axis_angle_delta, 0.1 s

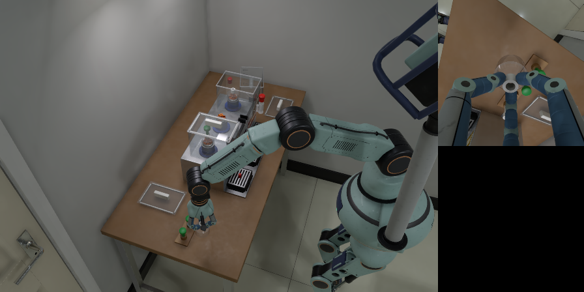R 549 309 873, 1 0 -100, 100 1 1, 16, tips 0 -17 146, 14 8 145, -13 8 145. Base. Camera 194 987 2078, 26 -64 -72, -93 -36 -2

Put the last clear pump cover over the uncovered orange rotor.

position: 0.0 0.0 2.3; rotation: -0.48 0.87 -0.08 0.3; gripper: 0.1; thumb: 0.0 0.8 -0.4; index: -0.9 -0.5 -0.5; middle: 0.9 -0.5 -0.5
base: 0.0 0.0 0.0
